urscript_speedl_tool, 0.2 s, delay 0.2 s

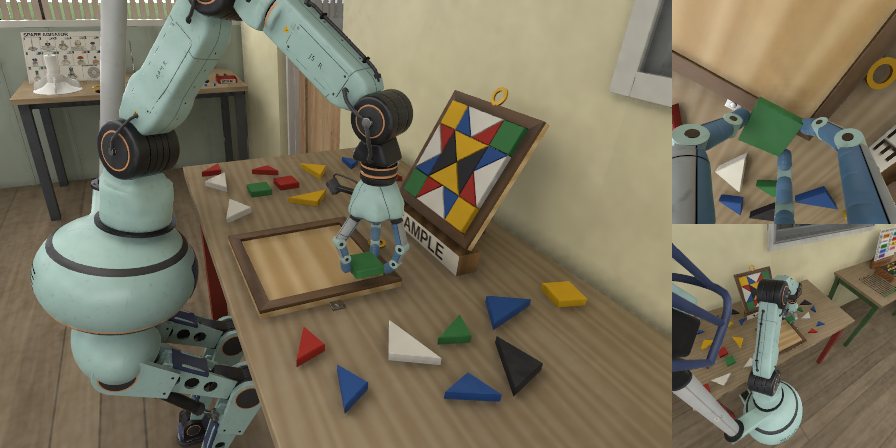R 76 438 699, 1 100 -1, 92 0 40, 55, tips 0 -51 147, 23 15 148, -25 15 148. Base. Camera 1323, 1 47 88, 100 -2 0

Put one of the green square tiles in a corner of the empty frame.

speedl(in_tool([0.038, 0.019, 0.012, 0.00, 0.00, 0.00]), a=5)
rq_move(182)
set_thumb([0.000, 0.000, 0.000])
set_index([0.000, 0.000, 0.000])
set_middle([0.000, 0.000, 0.000])
set_base([0.000, 0.000, 0.00])
